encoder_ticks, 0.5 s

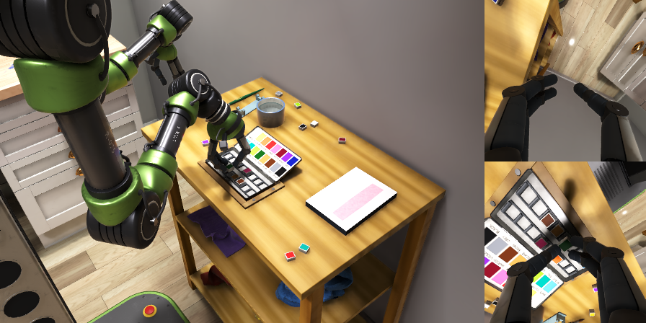R joints -37 -3 108 -38 -90 -114, 428 -44 41, 0 -1 -100, -83 56 -1, 12, tips 0 -15 145, 12 16 147, -12 12 146. L joints 12 12 94 -42 -108 -94, 501 381 66, 0 0 -100, -35 94 1, 25, tips 0 22 145, 12 -20 146, -12 -20 146. Torso joints 697. Base. Camera -32 -770 771, 43 63 -65, 79 -61 -6
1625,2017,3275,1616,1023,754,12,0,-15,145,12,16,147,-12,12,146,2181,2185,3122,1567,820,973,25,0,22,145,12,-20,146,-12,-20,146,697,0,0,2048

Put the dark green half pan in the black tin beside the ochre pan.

1625,2016,3263,1619,1032,762,0,0,-12,144,12,11,145,-12,11,146,2181,2184,3123,1567,820,973,25,0,22,145,12,-20,146,-12,-20,146,697,0,0,2048
